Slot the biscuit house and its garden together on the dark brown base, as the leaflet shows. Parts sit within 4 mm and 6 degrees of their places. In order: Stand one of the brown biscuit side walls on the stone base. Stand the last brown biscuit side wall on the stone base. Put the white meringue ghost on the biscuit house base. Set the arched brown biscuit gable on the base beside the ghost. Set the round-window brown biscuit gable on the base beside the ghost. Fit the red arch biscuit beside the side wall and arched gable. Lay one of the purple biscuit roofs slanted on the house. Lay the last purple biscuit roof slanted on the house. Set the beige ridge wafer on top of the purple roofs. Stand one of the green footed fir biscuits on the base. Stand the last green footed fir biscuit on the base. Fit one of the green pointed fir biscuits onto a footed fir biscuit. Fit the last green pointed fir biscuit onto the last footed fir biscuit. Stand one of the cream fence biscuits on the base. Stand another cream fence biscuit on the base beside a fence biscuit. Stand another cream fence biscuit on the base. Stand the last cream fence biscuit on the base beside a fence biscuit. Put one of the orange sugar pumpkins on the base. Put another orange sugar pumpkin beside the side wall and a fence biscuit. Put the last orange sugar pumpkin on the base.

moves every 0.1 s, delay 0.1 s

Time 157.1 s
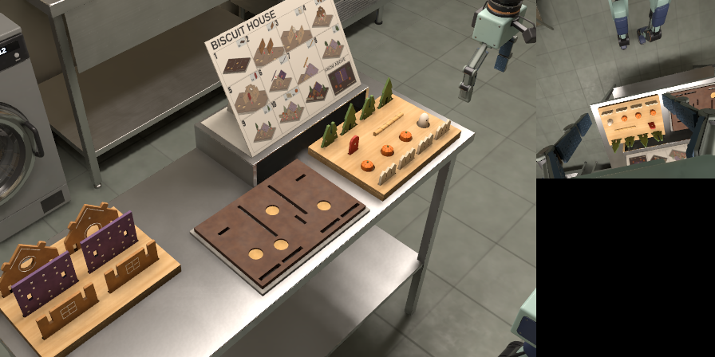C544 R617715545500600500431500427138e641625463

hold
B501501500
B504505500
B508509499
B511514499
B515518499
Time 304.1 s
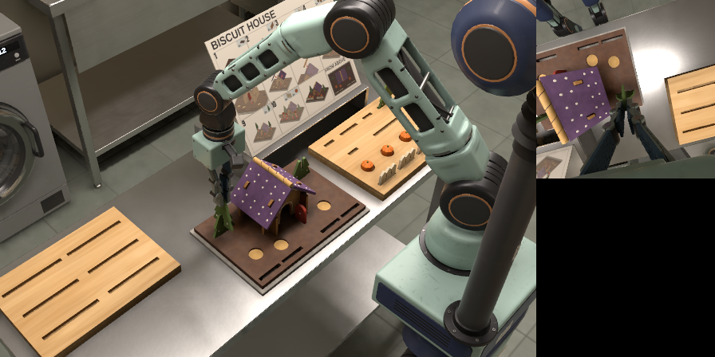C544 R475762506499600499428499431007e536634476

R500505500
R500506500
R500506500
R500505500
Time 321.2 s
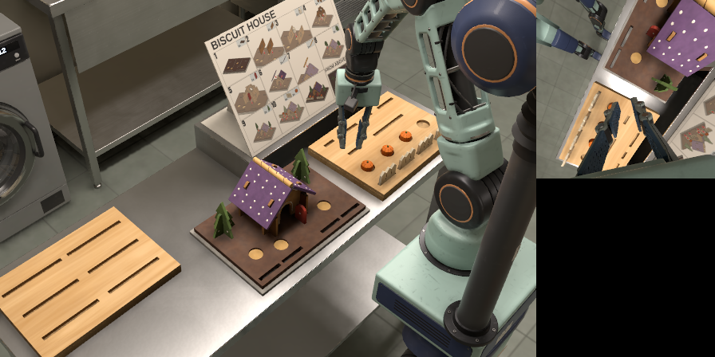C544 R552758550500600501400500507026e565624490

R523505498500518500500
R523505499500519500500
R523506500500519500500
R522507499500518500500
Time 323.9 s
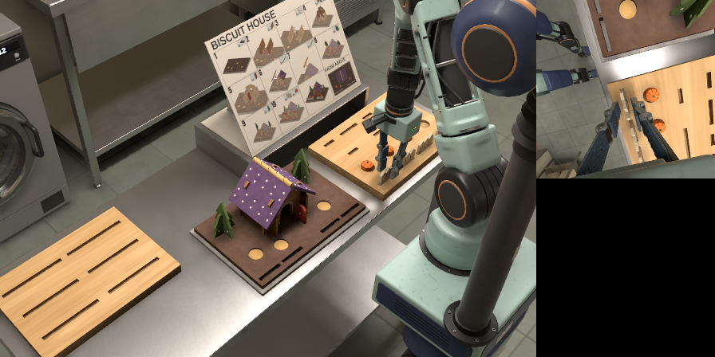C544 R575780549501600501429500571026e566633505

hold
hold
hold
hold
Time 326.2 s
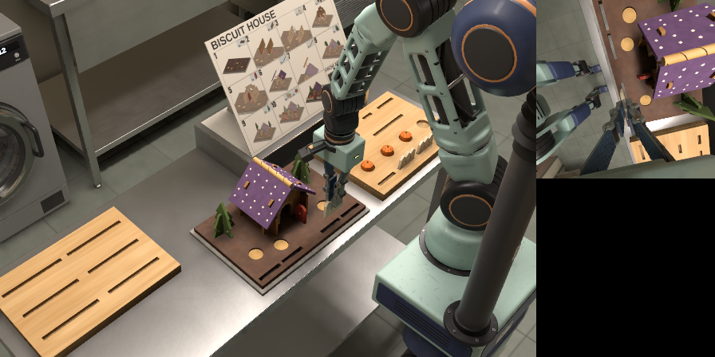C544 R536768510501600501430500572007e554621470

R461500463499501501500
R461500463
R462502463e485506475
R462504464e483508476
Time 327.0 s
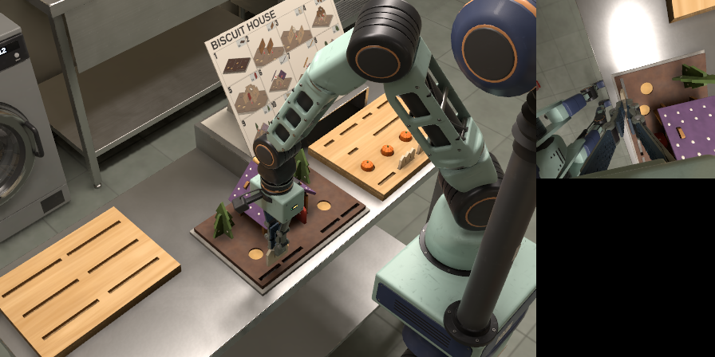C544 R504772479501600501431500572007e540627450

R498509498
R500505500
R500502501
R500501501
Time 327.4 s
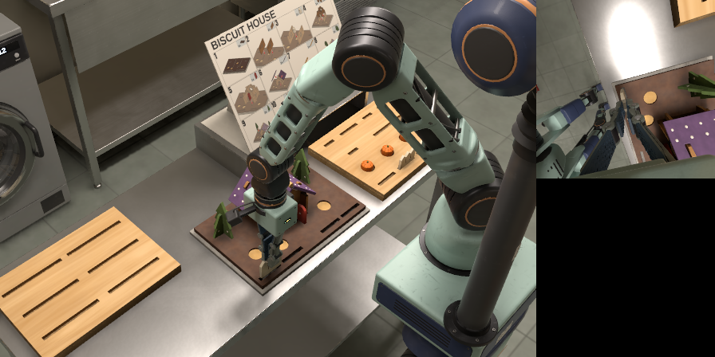C544 R502777477500600501431499573007e536629450

hold
R500500500
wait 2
R500501500
R500502500
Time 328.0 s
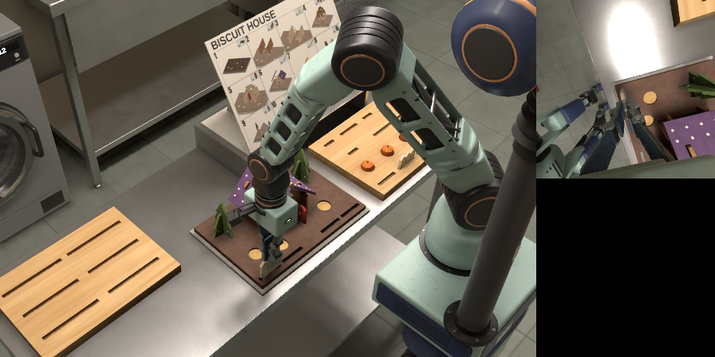C544 R502777477500600501431499573007e536629451

R499503500501500501500
R499503500
R500504499
R500505500
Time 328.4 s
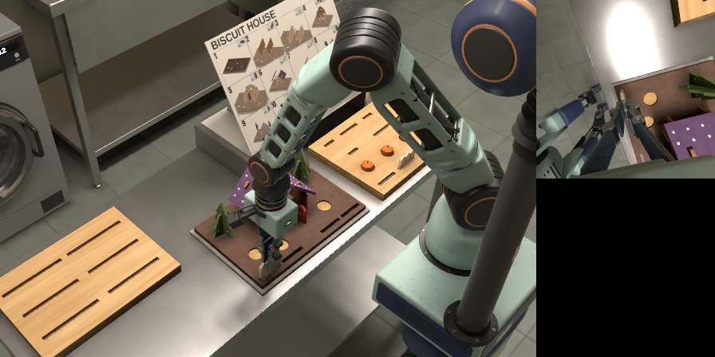C544 R502779477499600502431498573007e535630451

R500505500
R500505500
R500504500
R500503500
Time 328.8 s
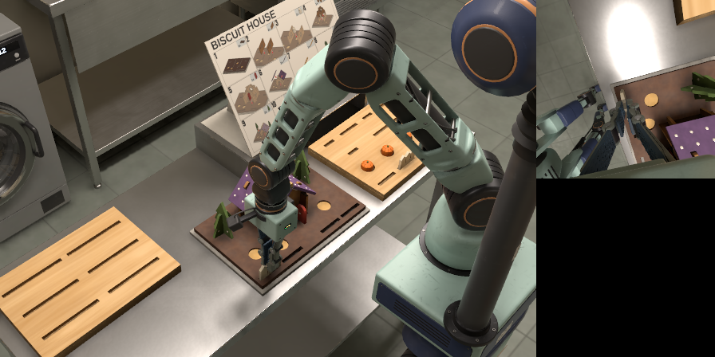C544 R502781477499600502431498573007e534631451

hold
hold
hold
hold
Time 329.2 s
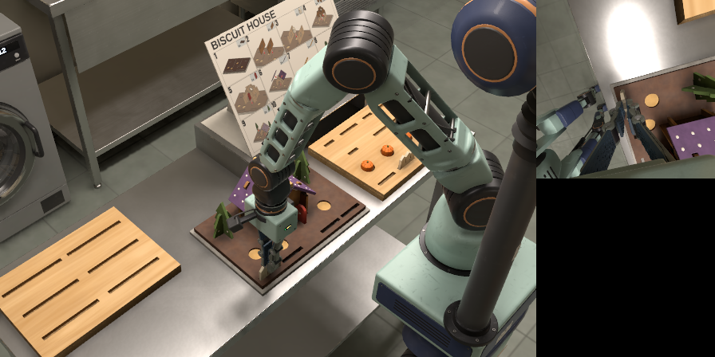C544 R502781477499600502431498573007e533632452

hold
hold
R500500500500500500510
hold
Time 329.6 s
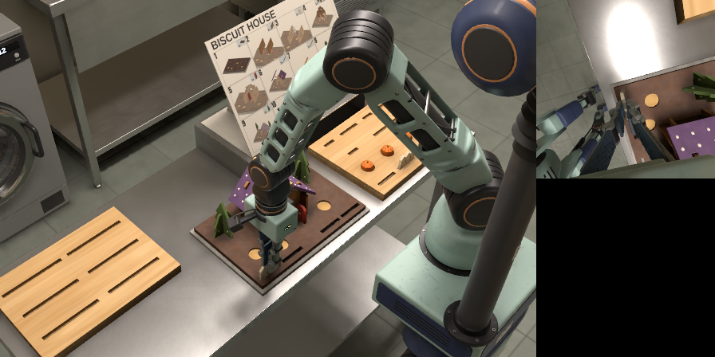C544 R502781477499600502431498573007e533632452

hold
hold
hold
hold
R500496500
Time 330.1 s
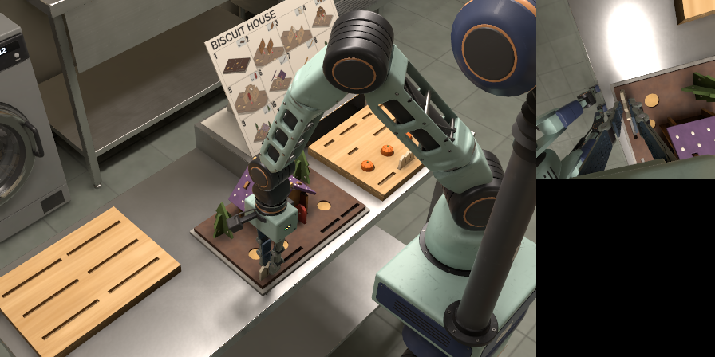C544 R502781477499600502431498573017e533632452

R501491500
R502483501
R504477503500500500509
R512476512
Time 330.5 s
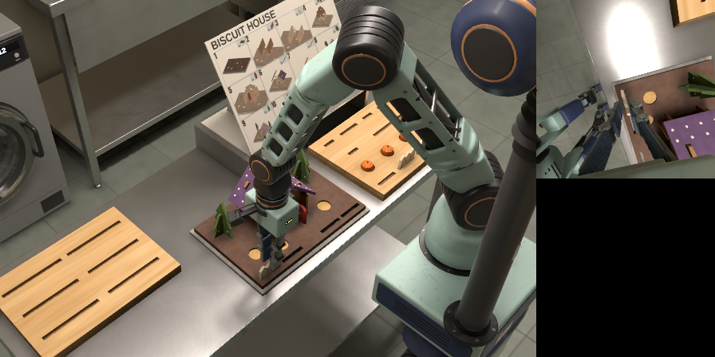C544 R502776477499600502431498573017e536629450

R522479522
R531486531
R536493534500499499500
R538496537
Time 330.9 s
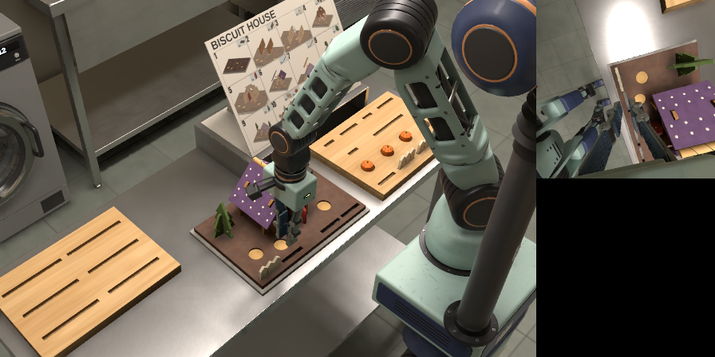C544 R513768488499600502431498573021e547623454

R537497537
R538498537
R538498537
R537498537500499499500
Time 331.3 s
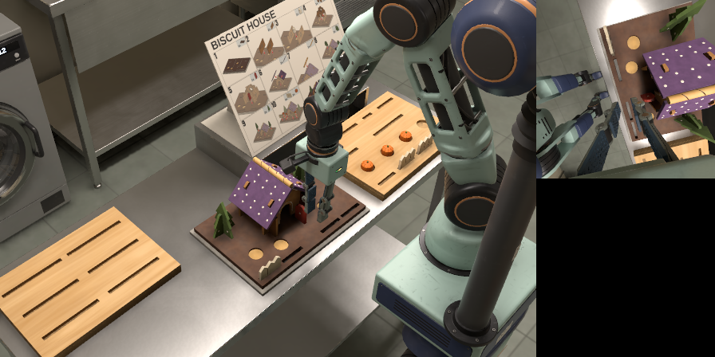C544 R530766504499600501431498572026e553620464

R538498537
R538498537
R538498537
R538498538
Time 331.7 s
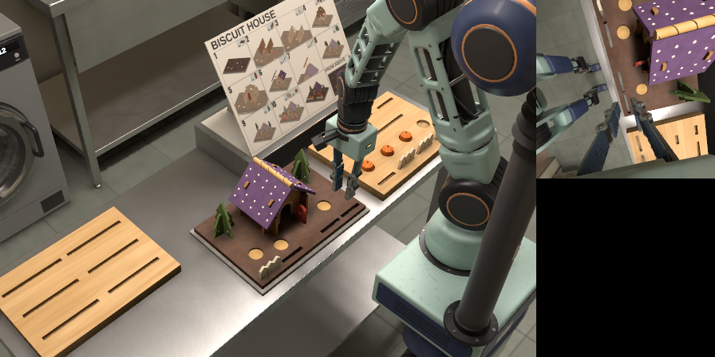C544 R546765520499600501430499571026e558620474

R538498538
R538498538
R538497537
R537497537
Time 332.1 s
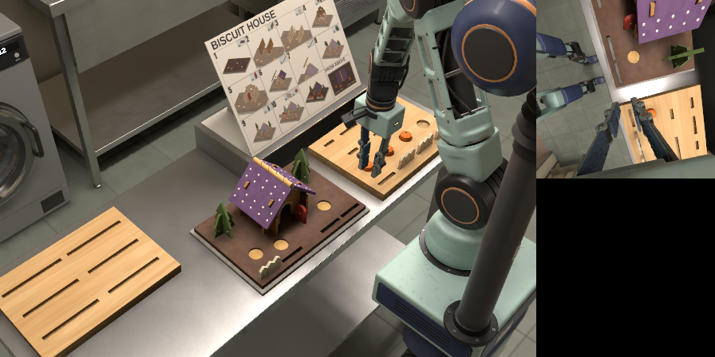C544 R563765537500600501430499571026e563622484

R537498537500499499500
R538500537
R538502537
R534509533
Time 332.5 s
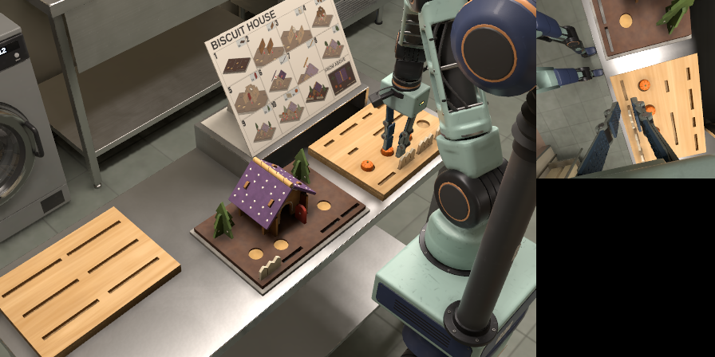C544 R580764553500600500429500571026e567626495

R527515526
R516517516
R506515507
R501510502
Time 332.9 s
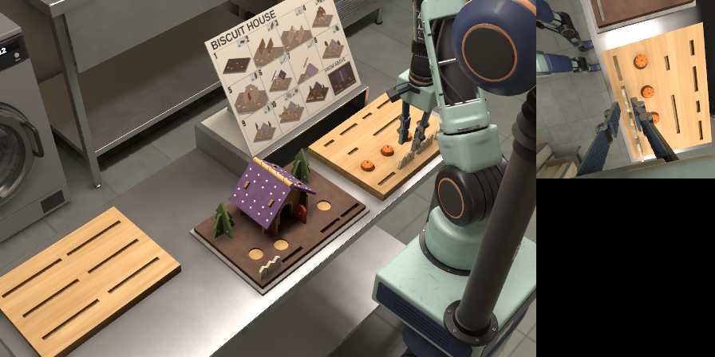C544 R589770563500600499429501571026e571633507

R500505500
R500502499
hold
hold
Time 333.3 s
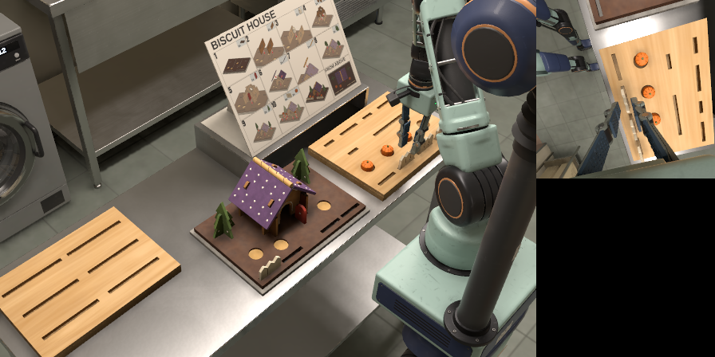C544 R590772563501600500429500571026e571634509

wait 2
R500506500501500499500
R500513500
R500516500
R500516501
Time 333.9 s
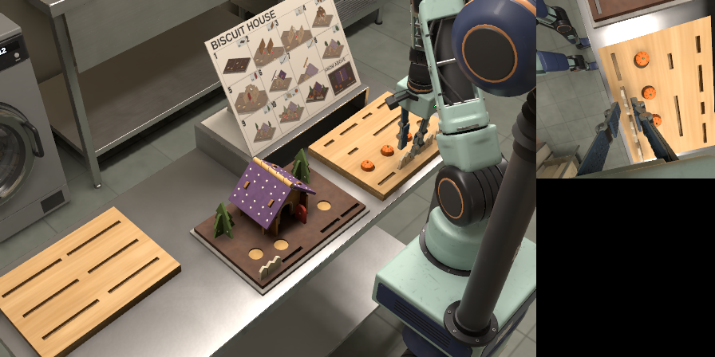C544 R589775563501600501429500571026e571636510

R499511500
R500505500
hold
hold
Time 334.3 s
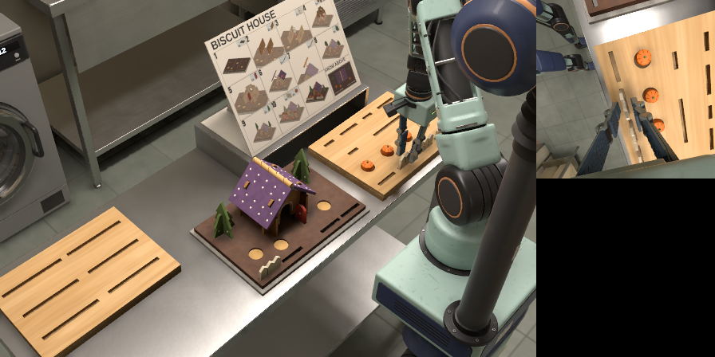C544 R589780563502600501429500571026e571638513

hold
R500500500500500500482
hold
hold
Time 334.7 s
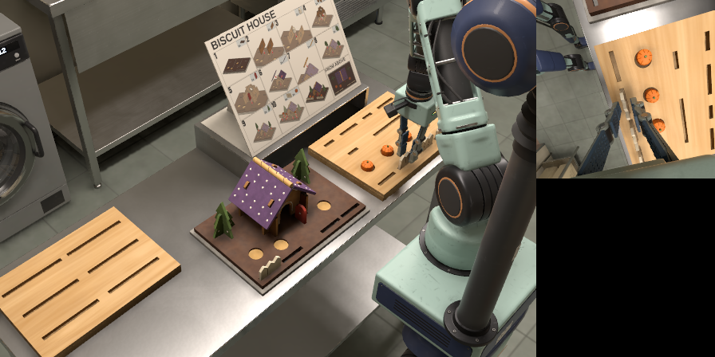C544 R590780563501600501429500571019e571638513

hold
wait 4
R500496500
R499491500
R499484499
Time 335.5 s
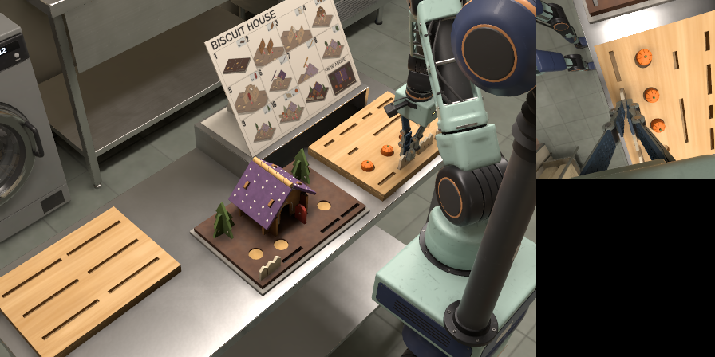C544 R590779563501600501429500571007e571638513

R497478497
R489478489
R480481480
R470488471
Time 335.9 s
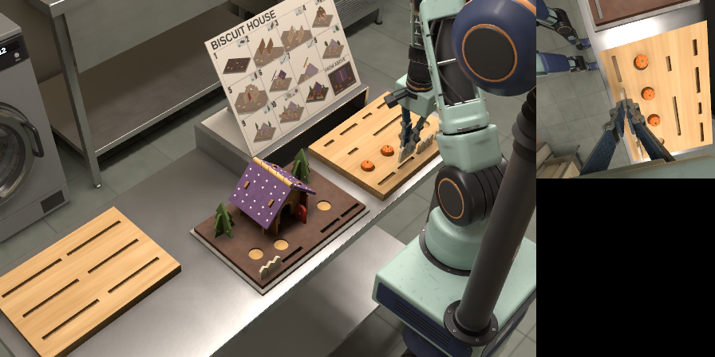C544 R588771561501600501429500571007e570632506

R466494466
R464499465499501500500
R463500465
R464500465
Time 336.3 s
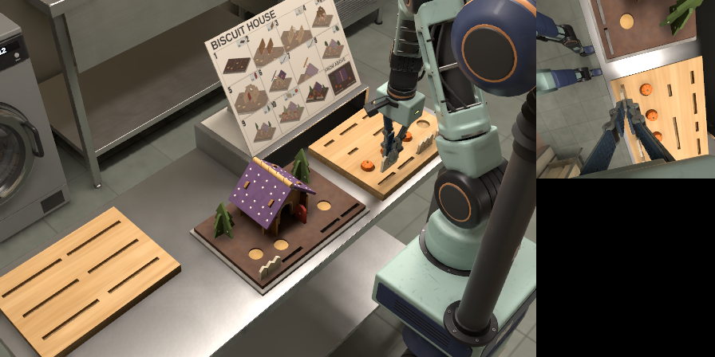C544 R573768547502600502430500571007e565626494

R464500464
R464500464
R464500464
R464500464
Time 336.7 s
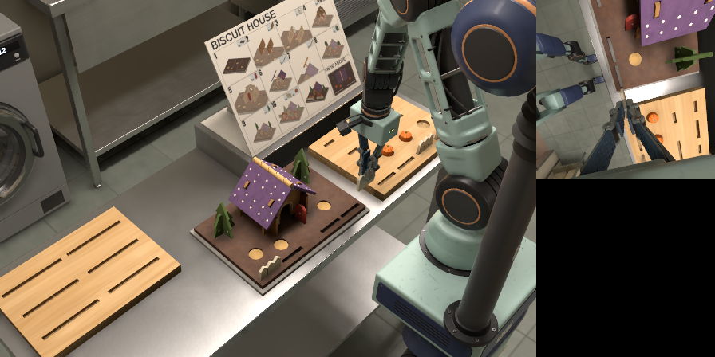C544 R557768531502600502430500572007e559623483

R464500465
R463500465499501501500
R464500464
R464500464
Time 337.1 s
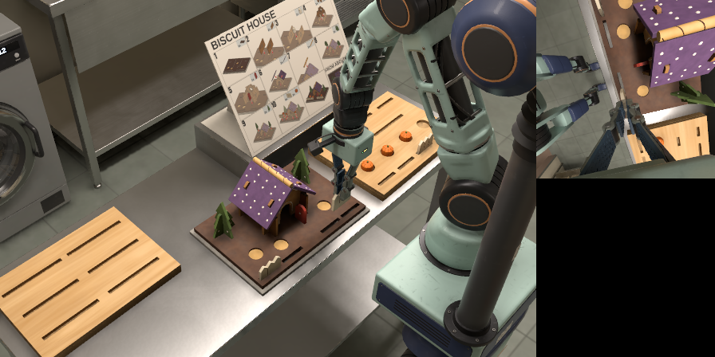C544 R541768515501600502431500572007e555621472

R464500464
R463502465
R465506467
R471512471
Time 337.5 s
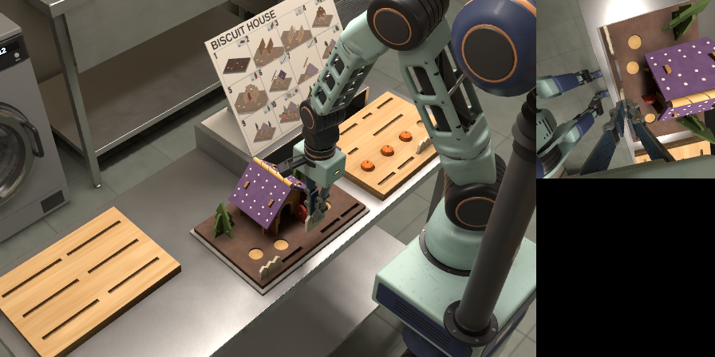C544 R525768500501600502431500572007e550621462

R477517477
R486517487
R494513494
R499508499
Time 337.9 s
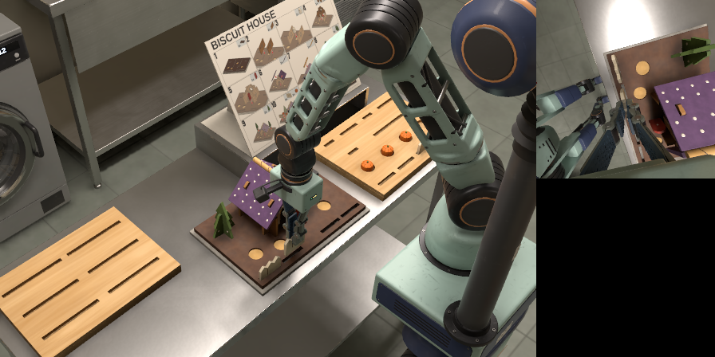C544 R515775489501600502431500572007e541626458

R500504500
R500502500
hold
hold
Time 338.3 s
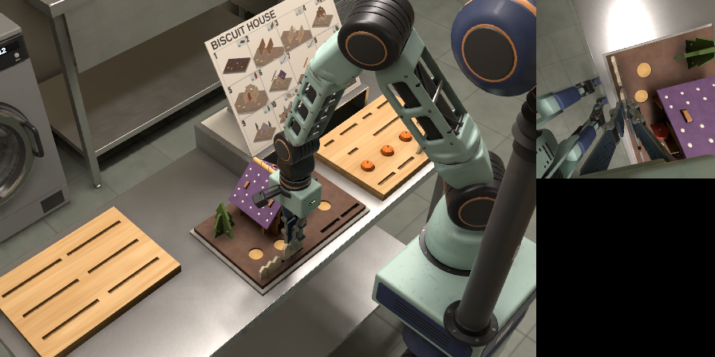C544 R515777489501600501431500572007e540627460

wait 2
R500501500500501500500
R500502500501501501500
R500503500
R500504500501500500500
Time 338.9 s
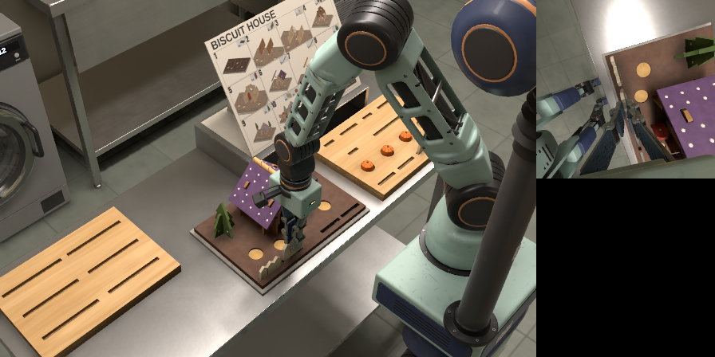C544 R515778489500600502432499573007e540627460

R500505500
R500505500
R500505500
R500505500
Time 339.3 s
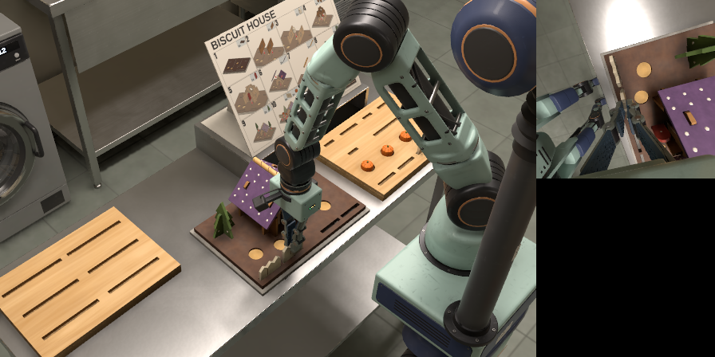C544 R515780489500600503432498573007e538628461

R500504500
R500503500
hold
R500500500
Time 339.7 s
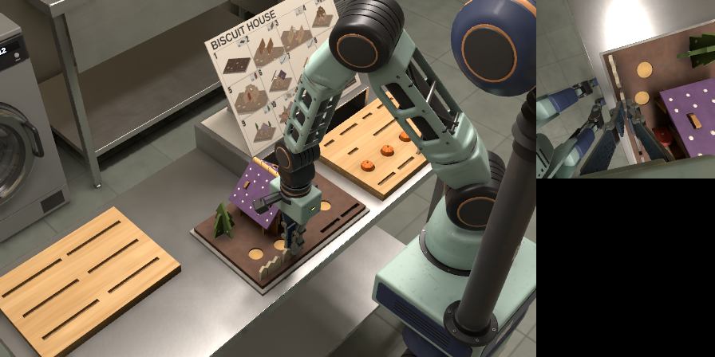C544 R515781489500600503432498573007e537630462

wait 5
R500500500500500500510
hold
hold
hold
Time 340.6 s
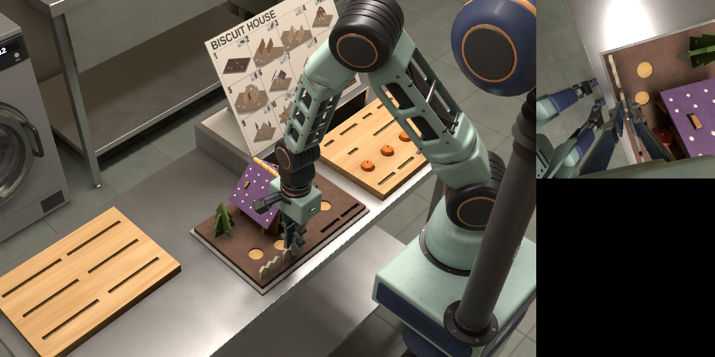C544 R515781489500600503432498573015e537630462

hold
hold
R500496500
R500490500
R501482501
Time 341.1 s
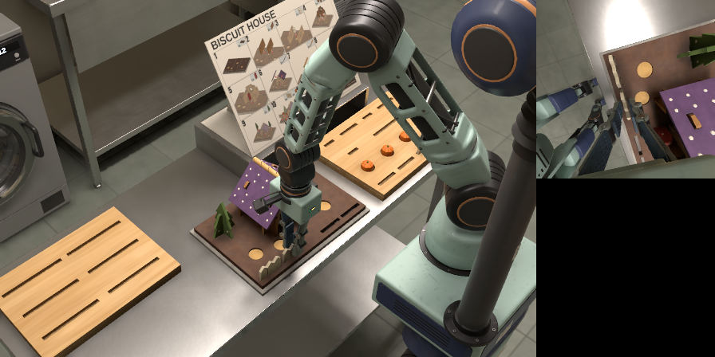C544 R515781489500600503432498573017e537629461

R504477504500500500509
R513476513
R523480523
R532487531
